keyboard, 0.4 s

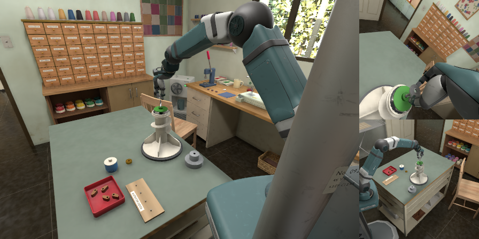R -92 313 850, 0 100 0, -54 0 84, 16, tips 15 24 124, 16 67 126, 6 44 67. Base. Camera 635, 1 46 89, 100 -2 0

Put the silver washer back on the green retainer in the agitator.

> d2 f14 w1 i3 j2 x15
